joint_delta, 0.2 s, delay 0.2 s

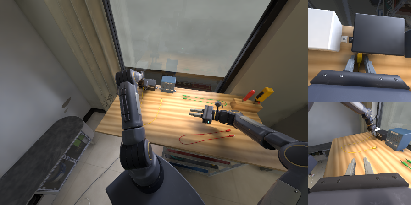R joints -14 65 10 70 49 63 62, 490 185 149, -32 88 -34, 94 34 -1, 24. L joints 50 46 0 60 -7 34 -14, 490 701 37, 35 25 -90, 57 -82 0, 29. Torso joints 470. Base. Camera 28 60 702, 46 48 -75, 73 -69 0

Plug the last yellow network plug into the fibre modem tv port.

L498455498547500499501500 B500500500
